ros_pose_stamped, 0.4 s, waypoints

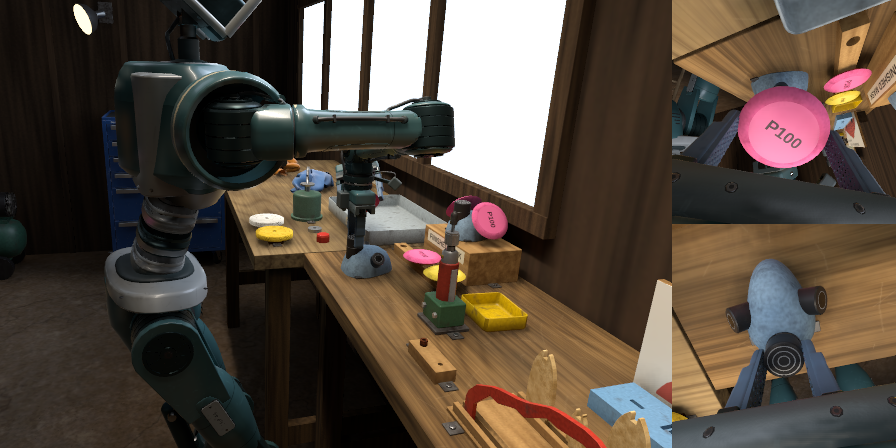R 387 -11 83, 0 0 -100, -17 -99 0, 38. L 473 122 135, -26 -75 -61, 77 -54 34, 89. Base. Camera -176 -1015 466, 43 85 -29, 90 -44 4
right_pose: {position: {x: 0.3871, y: -0.0113, z: 0.0828}, orientation: {x: 0.996, y: -0.084, z: 0.002, w: 0.002}}
right_gripper: {position: 0.0377}
left_pose: {position: {x: 0.4733, y: 0.1215, z: 0.1348}, orientation: {x: 0.828, y: 0.347, z: -0.292, w: 0.328}}
left_gripper: {position: 0.0891}
base: {forward: 0.0000, left: 0.0000, turn_left: 0.000}

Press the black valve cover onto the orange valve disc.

right_pose: {position: {x: 0.3872, y: -0.0113, z: 0.0829}, orientation: {x: 0.997, y: -0.083, z: -0.001, w: 0.003}}
right_gripper: {position: 0.0277}
left_pose: {position: {x: 0.4749, y: 0.1218, z: 0.1345}, orientation: {x: 0.828, y: 0.347, z: -0.293, w: 0.328}}
left_gripper: {position: 0.0793}
